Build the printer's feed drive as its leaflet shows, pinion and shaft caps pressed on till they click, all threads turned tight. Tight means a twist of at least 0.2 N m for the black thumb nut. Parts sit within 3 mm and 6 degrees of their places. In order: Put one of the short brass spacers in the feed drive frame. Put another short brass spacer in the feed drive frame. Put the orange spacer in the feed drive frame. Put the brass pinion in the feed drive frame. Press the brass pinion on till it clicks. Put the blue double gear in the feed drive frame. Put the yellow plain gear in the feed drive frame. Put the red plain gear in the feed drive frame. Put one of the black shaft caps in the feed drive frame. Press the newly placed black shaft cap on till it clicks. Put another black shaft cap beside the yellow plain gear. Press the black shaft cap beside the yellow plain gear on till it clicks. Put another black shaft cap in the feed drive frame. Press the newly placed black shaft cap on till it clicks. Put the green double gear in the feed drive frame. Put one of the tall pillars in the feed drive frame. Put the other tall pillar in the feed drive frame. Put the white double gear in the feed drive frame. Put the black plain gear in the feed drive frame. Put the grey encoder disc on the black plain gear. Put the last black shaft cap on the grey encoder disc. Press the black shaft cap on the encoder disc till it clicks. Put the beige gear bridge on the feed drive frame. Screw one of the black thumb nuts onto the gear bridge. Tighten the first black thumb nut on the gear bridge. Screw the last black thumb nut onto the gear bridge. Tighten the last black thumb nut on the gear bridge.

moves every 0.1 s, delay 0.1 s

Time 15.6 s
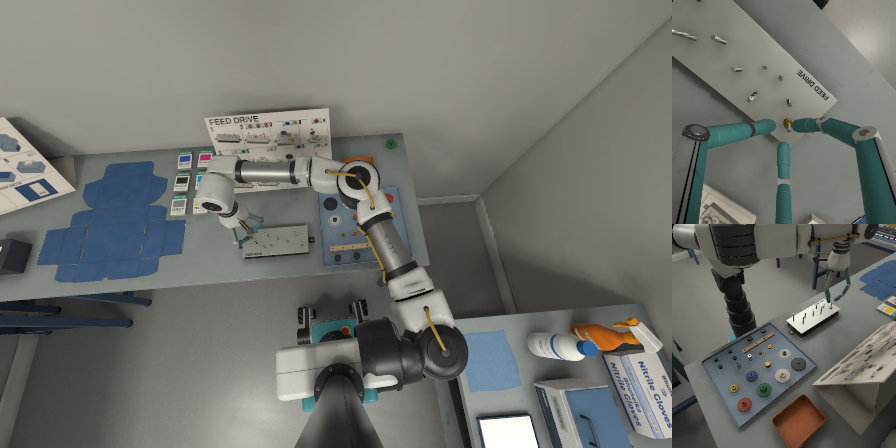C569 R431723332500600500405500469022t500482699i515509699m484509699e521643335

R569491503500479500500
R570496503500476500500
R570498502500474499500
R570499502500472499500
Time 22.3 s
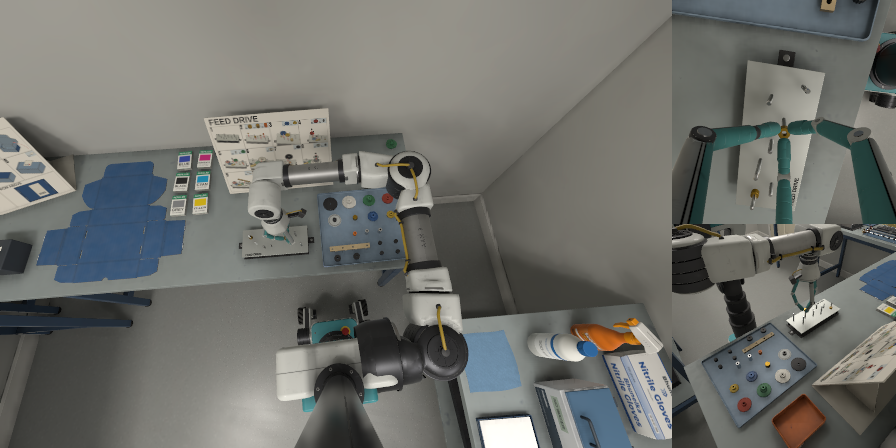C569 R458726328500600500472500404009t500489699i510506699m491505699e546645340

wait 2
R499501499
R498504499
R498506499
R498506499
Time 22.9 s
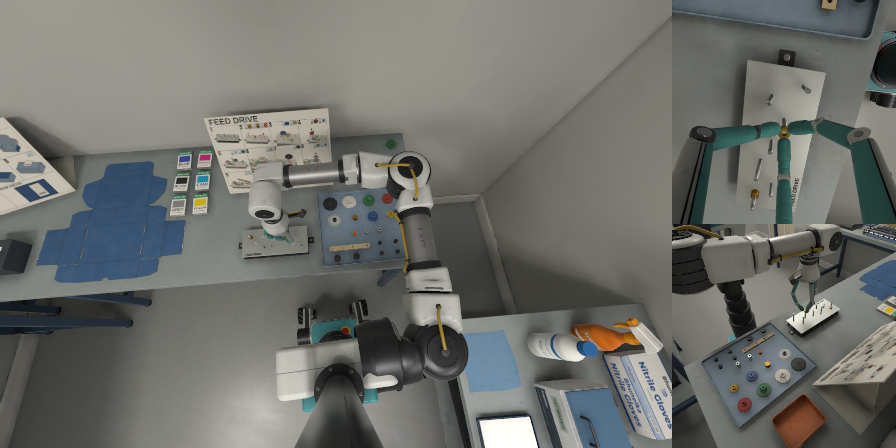C569 R458727328500600500472500404009t500489699i510506699m491505699e545646340

R499506498
R499506498
R499506498
R499506499
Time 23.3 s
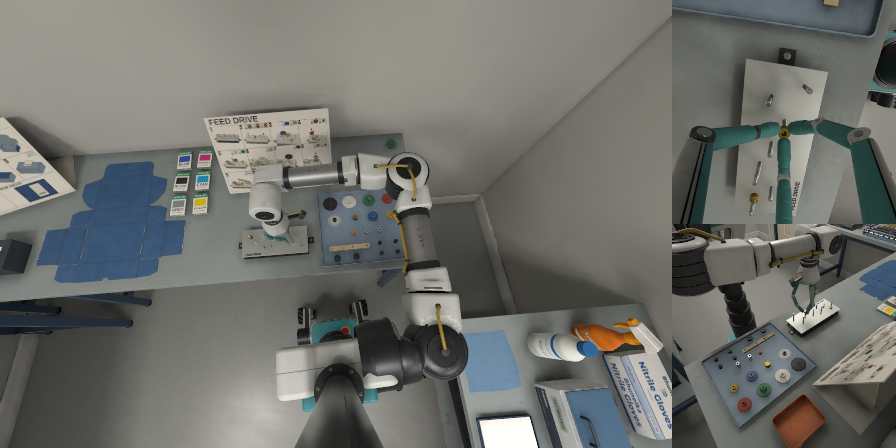C569 R458729328500600500472500404009t500489699i510506699m491505699e545647340

R499506499
R499506499
R499506499
R499506499
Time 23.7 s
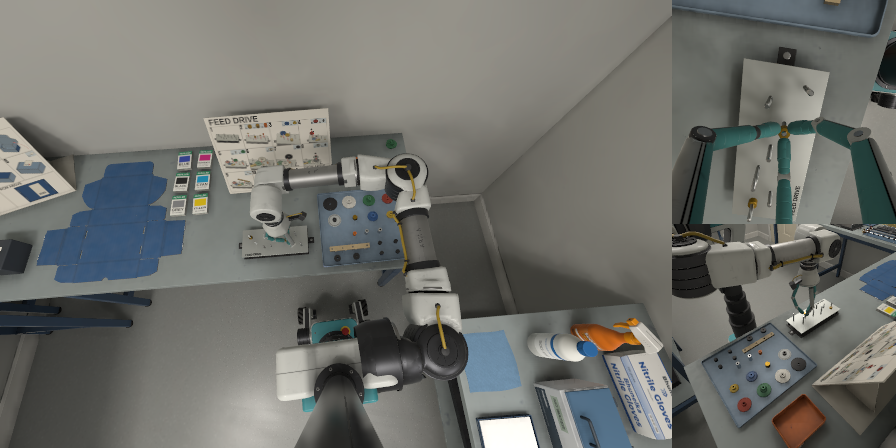C569 R458731328500600500472500404009t500489699i510506699m491505699e545649340

R499507499
R499507499
R499507499
R499506499
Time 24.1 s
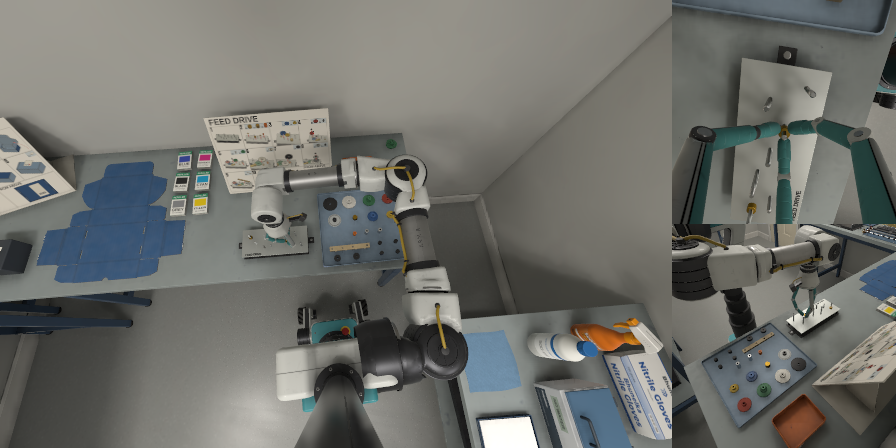C569 R458734328500600500472500404009t500489699i510506699m491505699e545650340

R499506499
R499506499
R499506499
R499506499
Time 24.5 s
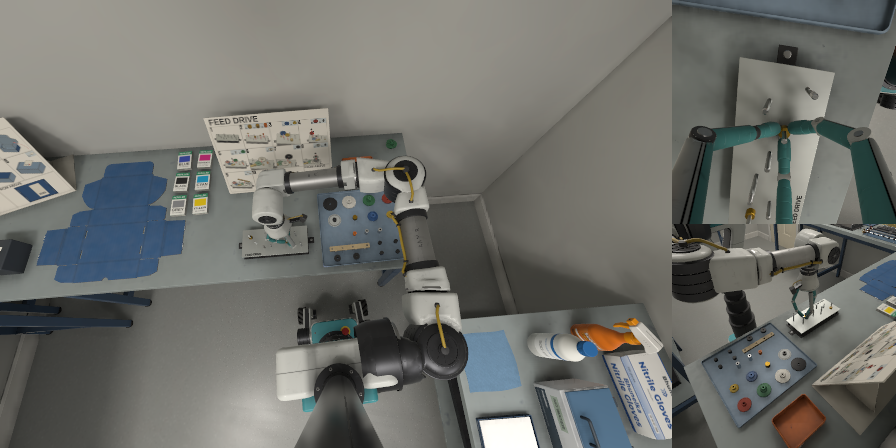C569 R458736328500600500472500404009t500489699i510506699m491505699e545651340

R499504499
R499499499
hold
hold
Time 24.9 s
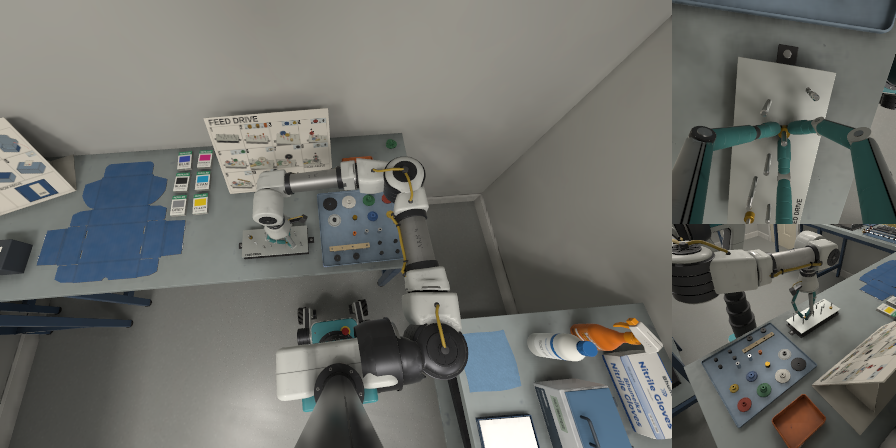C569 R458737328500600500472500404009t500489699i510506699m491505699e544651340

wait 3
Rt500506498i491496497m507496497
R499498499t500502499i496499499m503498499
R499497499t500499500i501500500m499500500
R499495499t500499500i501500500m499501500
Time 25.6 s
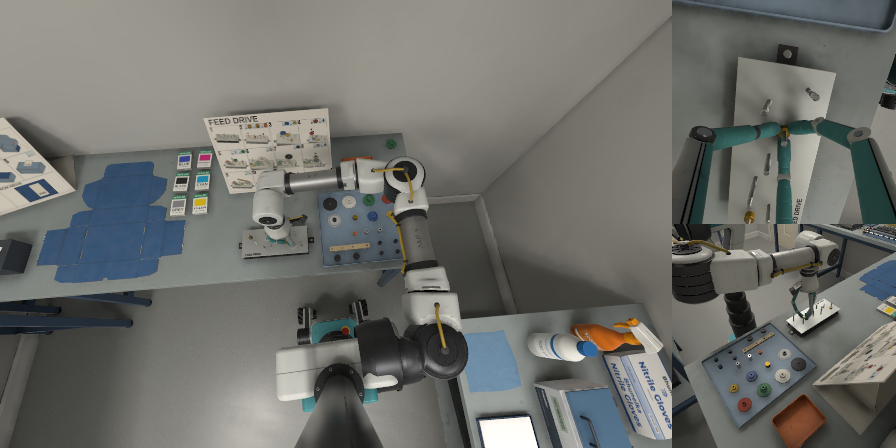C569 R458736328500600500472500404010t500488699i511506699m490506699e545651340

R499488499t500498500i501501500m499501500
R500480499t500498500i502501500m498501500
R503467499t500496500i504502500m496502500
R509459500t500496500i504502500m495503500
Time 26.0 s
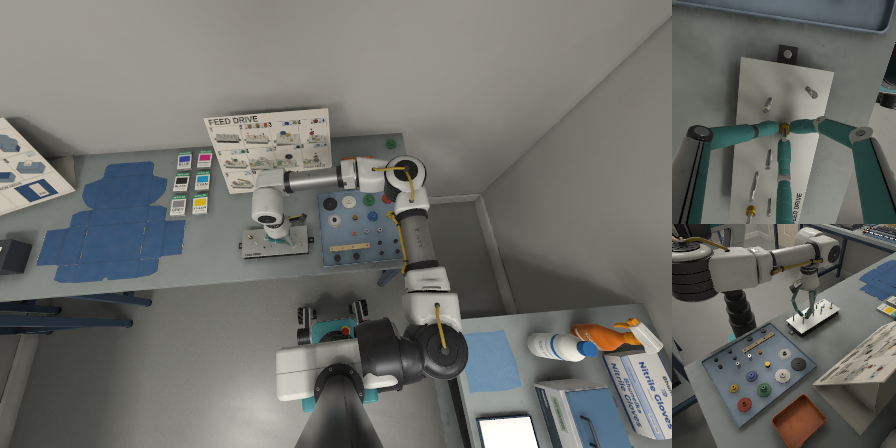C569 R458732328500600500472500404015t500486699i513507699m488507699e545648340

R527463503500505500500t500496500
R546474506500510500500i501501500
R561485509500516500500
R568492510499520500500
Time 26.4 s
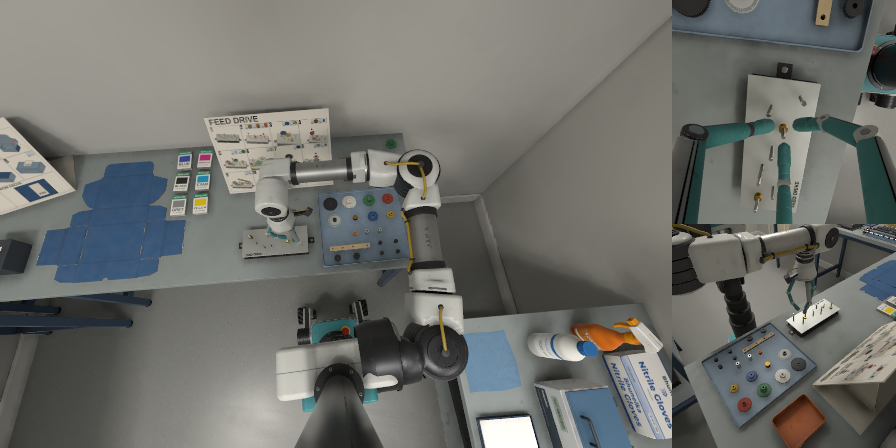C569 R468722329500600501466500406024t500481699i516509699m484509699e559643340

R569496510499522499500m499500500
R568498509499523499500
R567500509500524499500
R567502509500524499500e566500476
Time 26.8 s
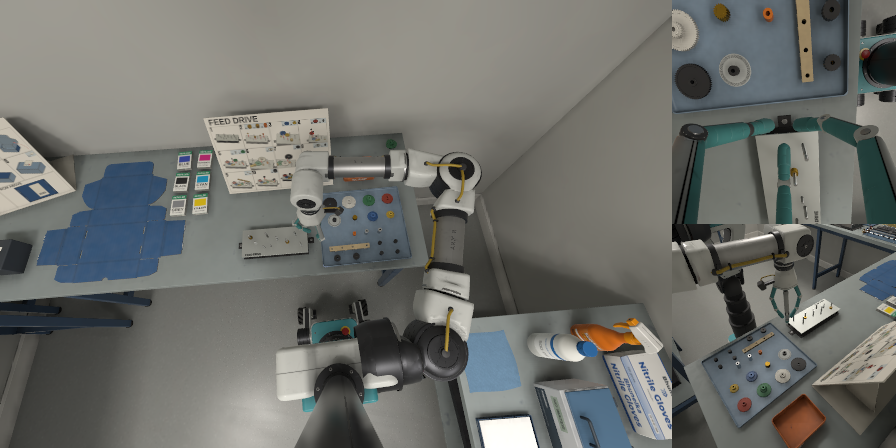C569 R490720333499600500444500417025t500481699i516509699m483509699e581643335

R566508509500523499500
R563516509500520499500
R553526507500515499500
R540533505500510499500
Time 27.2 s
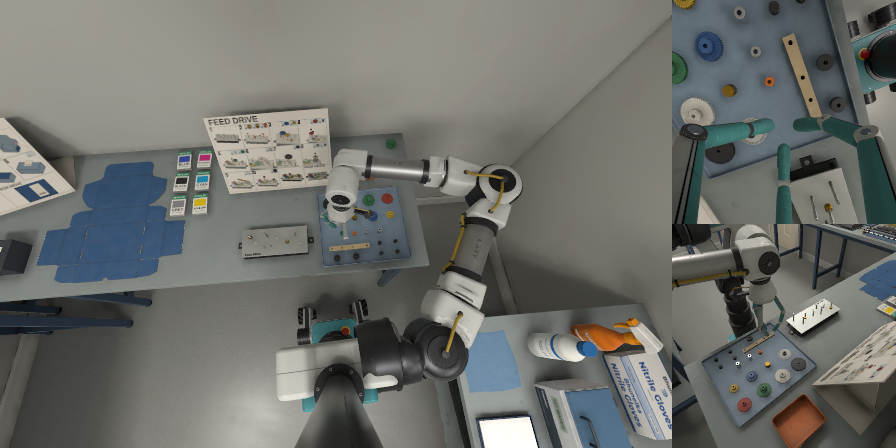C569 R511724336500600500425500434025t500481699i516509699m483509699e601645327

R523531503
R511526501
R503515500
hold
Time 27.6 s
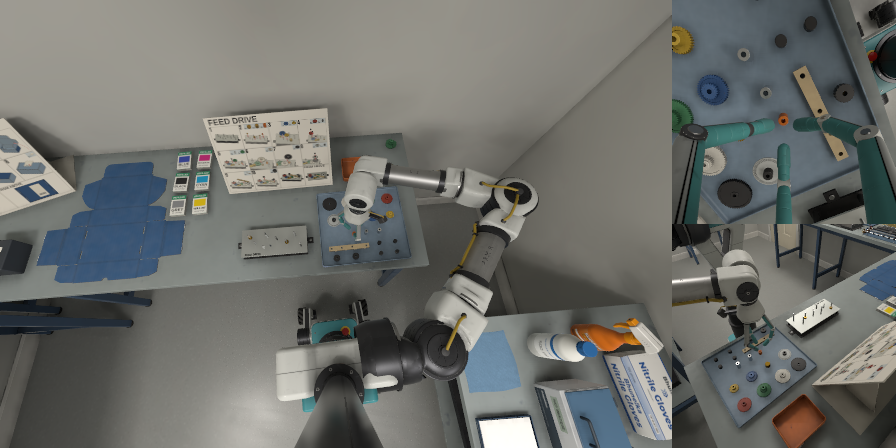C569 R519734338500600500421500439025t500481699i516509699m483509699e605650324

R500502499
hold
hold
hold
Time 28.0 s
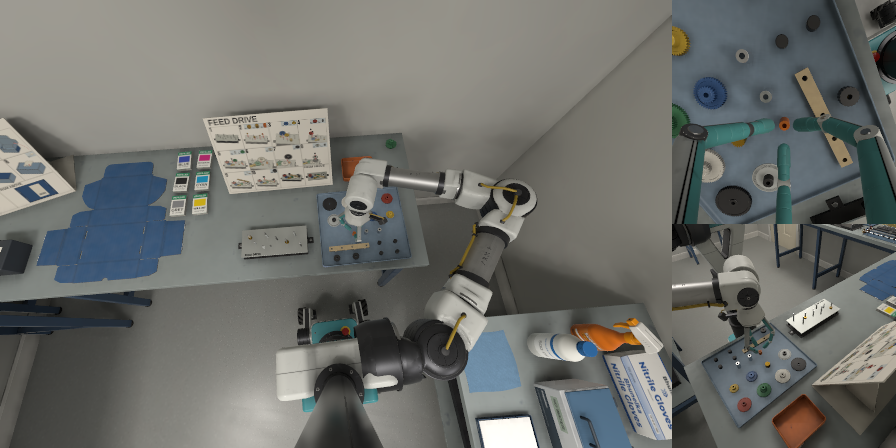C569 R519735338500600500421500439025t500481699i516509699m483509699e605650324

R499503498
R499508498
R499514498
R499516499
R500515499
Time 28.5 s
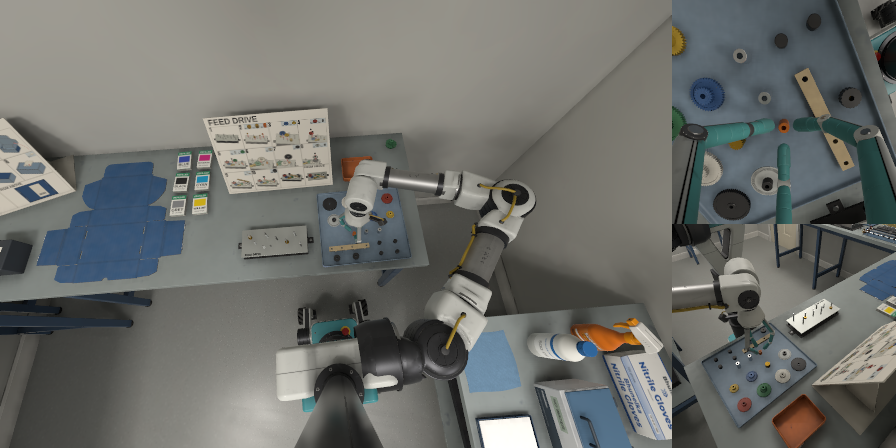C569 R519738337500600500421500439025t500481699i516509699m483509699e605652324

R500511499
R499506499
R499503499e501499499
hold
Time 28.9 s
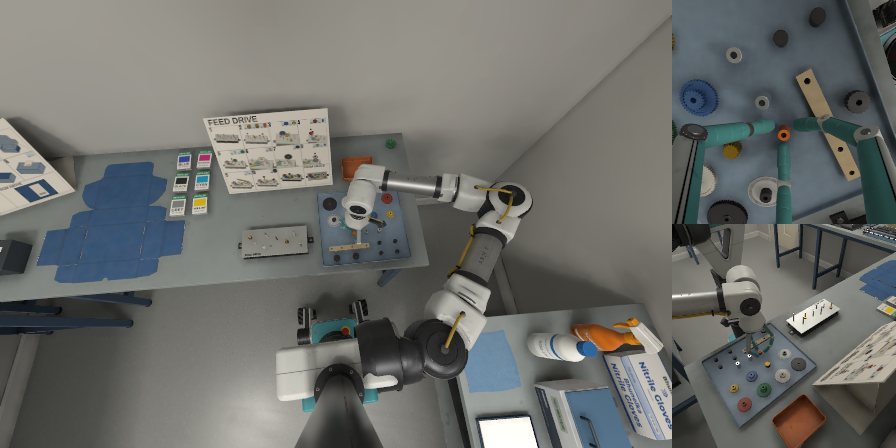C569 R519742337500600500421500439025t500481699i516509699m483509699e605654324

hold
hold
hold
Rt500503500i496498500m503498500
hold
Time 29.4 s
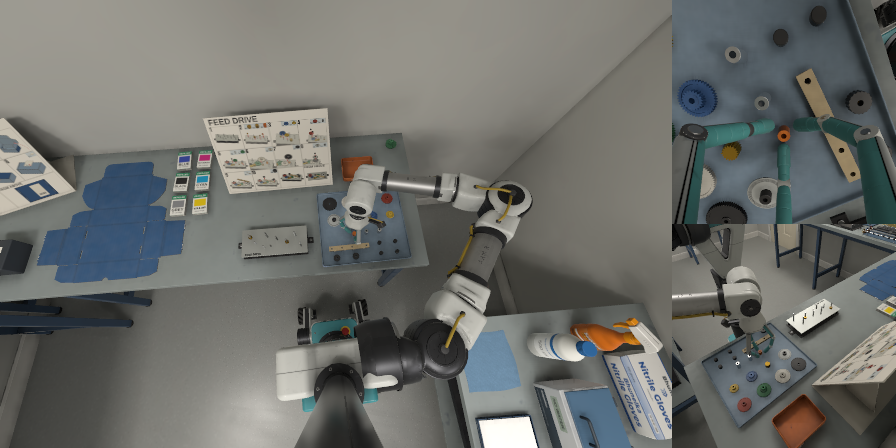C569 R519742338500600500421500439025t500481699i516509699m483509699e605653324

Rt500503500i496498500m503498500
Rt500503500i496498500m503498500
Rt500503501m503498501
Rt500503501i496498501m503498501
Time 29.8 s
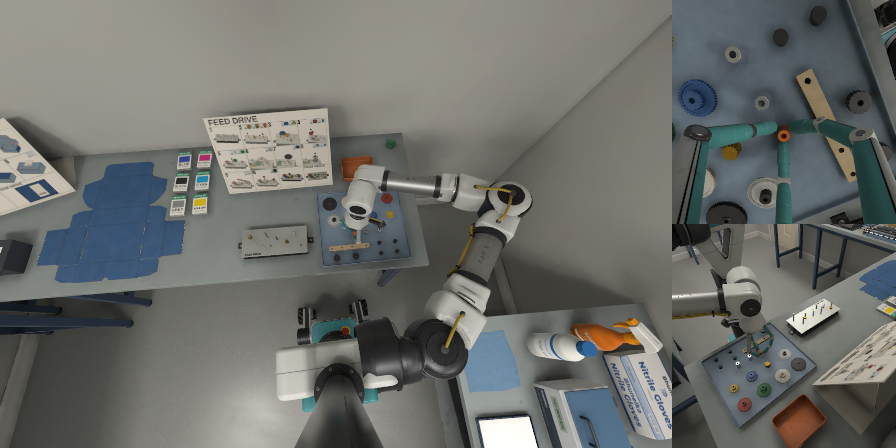C569 R519742338500600500421500439014t500486699i511506699m487507699e605653324

Rt500504500i496498500m504498500
Rt500502500i499500500m501500500
Rt500505498i495497497m506497497
Rt500508497i489494495m512493495
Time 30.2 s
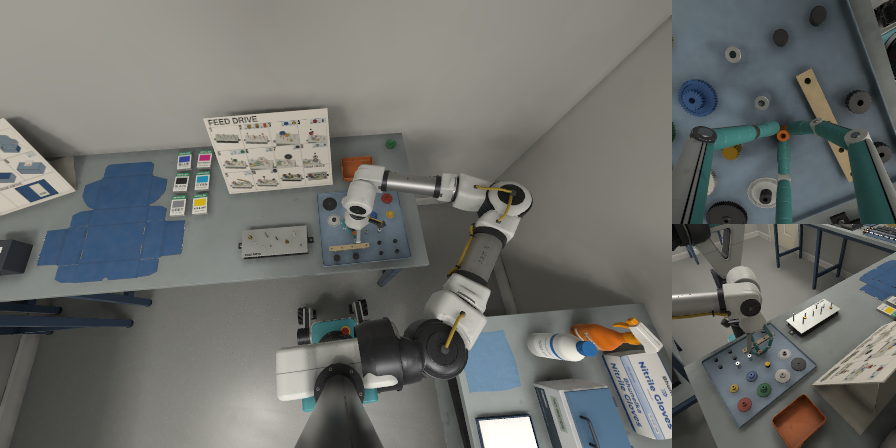C569 R519742338500600500421500439011t500488700i509506700m489506700e605653324

R499495499t500508497i489493495
R499487499
R497474499i490494496
R494461498i490495496
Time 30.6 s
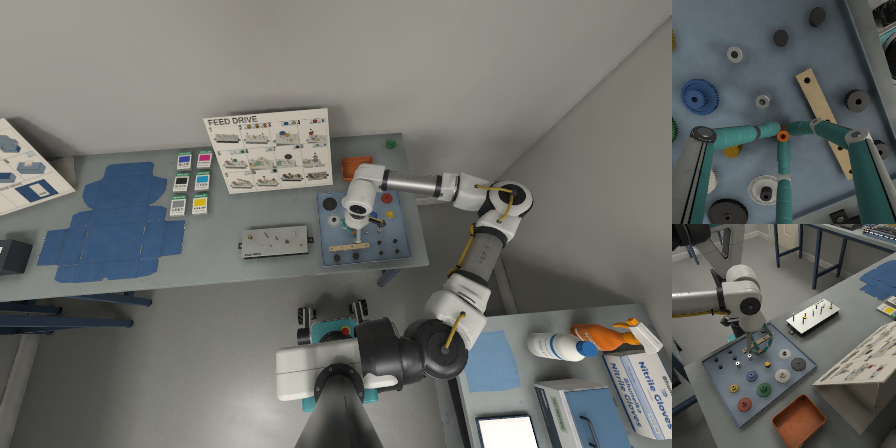C569 R519739338500600500421500439009t500489699i509505699m490506699e605652324

R483454498
R469452497
R454458496e464478520
R443468496
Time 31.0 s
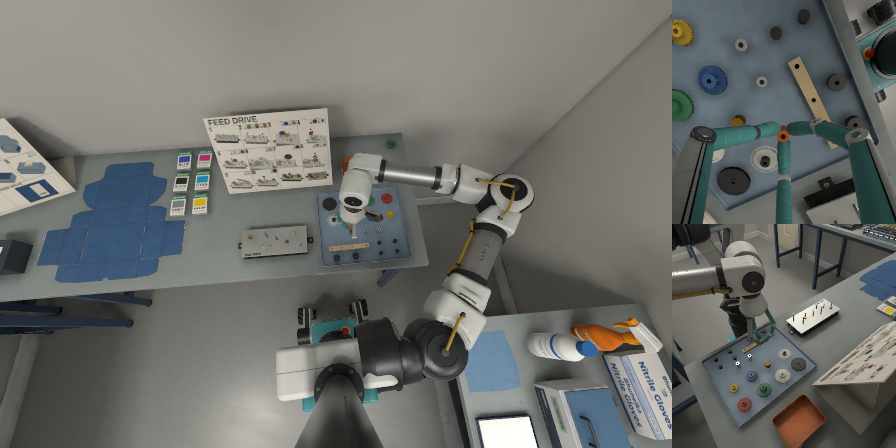C569 R511725337500600500421500439009t500489699i508505699m490506699e598645328

R435479495
R432489494
R430495494
R430499494
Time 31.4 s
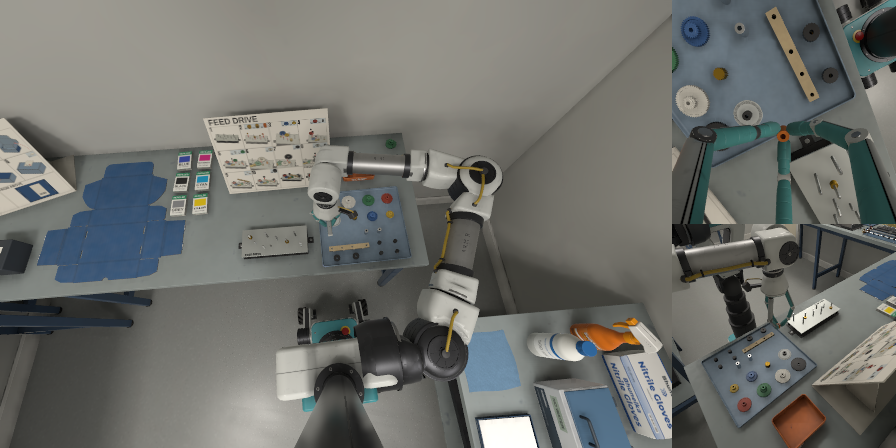C569 R490720336501600500421501439009t500489699i508505699m490506699e578642336

R434501494500500501500
R440503495
R451505496
R465507497
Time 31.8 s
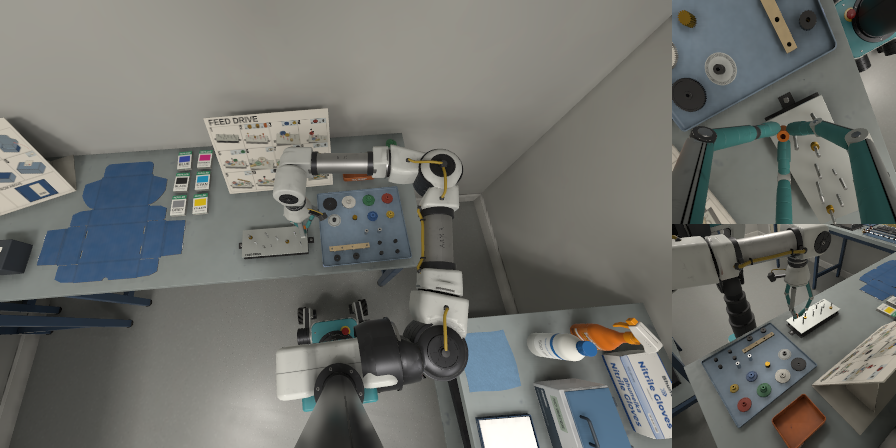C569 R471721335501600500421500439009t500489699i508505699m490506699e559643340

R478506497
R489504498
hold
hold
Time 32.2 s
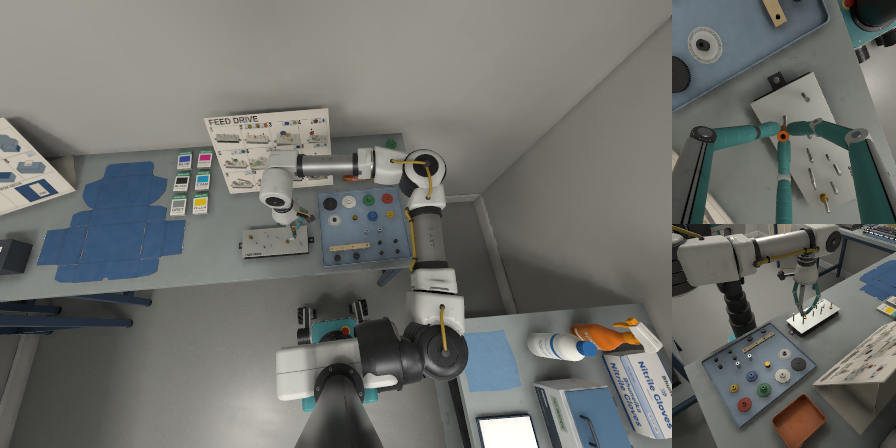C569 R465723334500600500421500439009t500489699i508505699m490506699e554644340

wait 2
R499501498
R499504497
R499506497
R499506498e499500500
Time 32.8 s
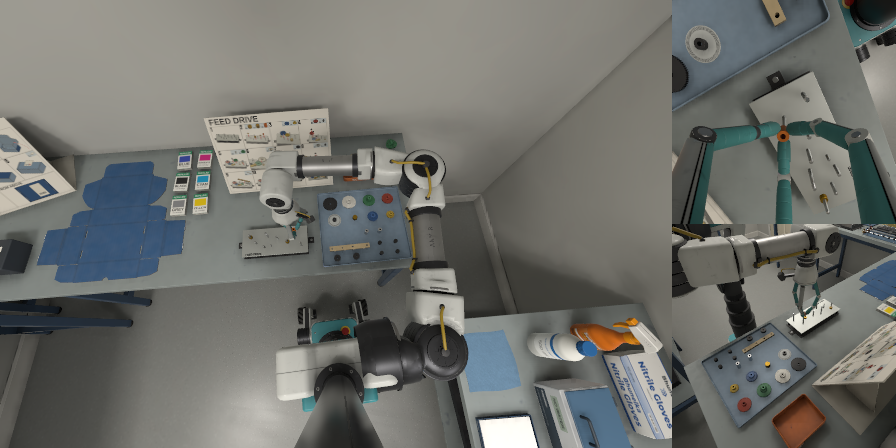C569 R465724334500600500421500439009t500489699i508505699m490506699e554645340

R499506499
R499506499
R499506499
R499506499
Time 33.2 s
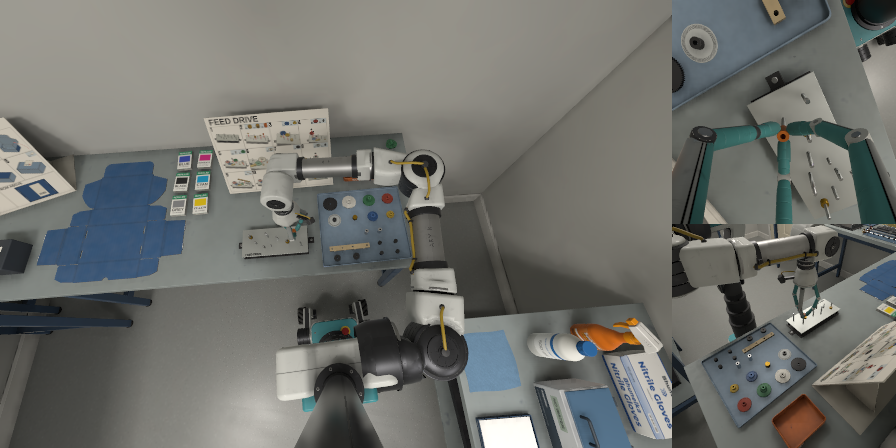C569 R465726334500600500421500439009t500489699i508505699m490506699e553645340

R499506499
R499506499
R499507499
R499507499
